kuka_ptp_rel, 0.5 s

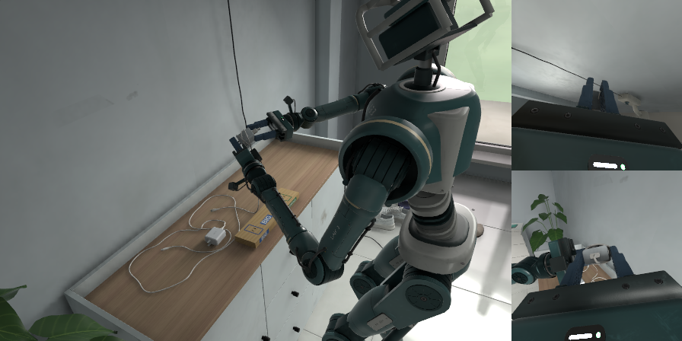R joints 61 48 -76 109 120 1 112, 527 -24 309, 53 85 0, 81 -51 29, 48. L joints 17 9 -28 99 20 -1 -67, 576 25 283, 81 -49 32, -2 52 85, 14. Torso joints 402. Base. Camera -104 895 809, 49 -71 -50, -84 -53 -8

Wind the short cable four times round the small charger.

R: PTP_REL {A1 -0.91, A2 -0.22, A3 1.08, A4 -0.19, A5 -0.36, A6 -0.80, A7 -0.21}
R: GRIP(78.1)
L: PTP_REL {A1 0.11, A2 -0.17, A3 -0.10, A4 -0.36, A5 -0.08, A6 0.19, A7 -0.03}
L: GRIP(0.1)
